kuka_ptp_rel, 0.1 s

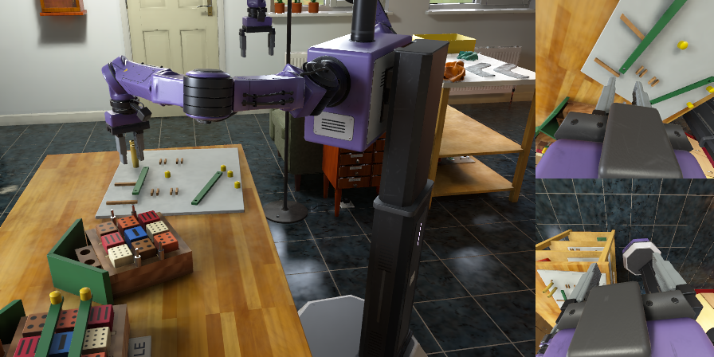R joints 144 36 41 88 100 101 -142, 529 -244 278, 0 0 -100, -62 -79 0, 94. L joints 123 76 55 98 -50 -105 28, 481 438 125, -1 1 -100, -42 -91 -1, 33. Torso joints 740. Base. Camera -406 1239 596, 47 -78 -42, -86 -52 0

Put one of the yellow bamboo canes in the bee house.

L: PTP_REL {A1 -1.32, A2 -4.54, A3 0.10, A4 -2.96, A5 1.14, A6 1.79, A7 0.40}
